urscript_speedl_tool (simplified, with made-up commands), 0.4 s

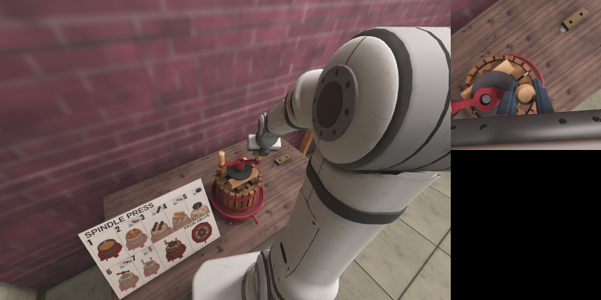R 137 496 508, 1 91 42, 100 0 -2, 23. Base. Camera 833, 0 69 73, 100 0 0

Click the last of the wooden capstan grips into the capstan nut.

speedl(in_tool([-0.009, 0.000, 0.022, 0.00, 0.00, 0.00]), a=5)
rq_move(255)
set_base([0.000, 0.000, 0.000])
